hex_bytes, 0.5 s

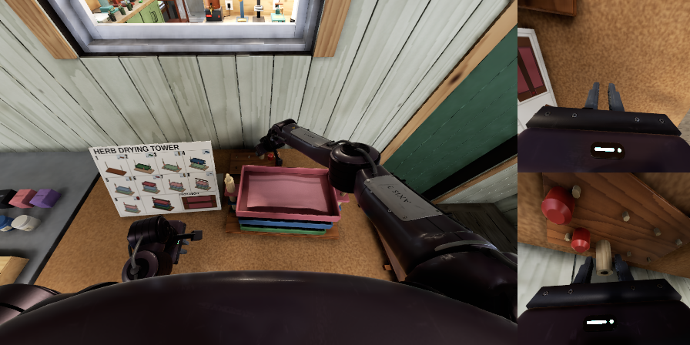R 15 653 592, -27 86 43, -85 0 -53, 40. L -248 611 129, 0 100 6, -1 6 -100, 16. Base. Head 0 54. Camera 703, 0 82 58, 100 0 0

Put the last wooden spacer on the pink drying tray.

7FB7F980080D7F37F7C39800800800800800800DA2800800800800800
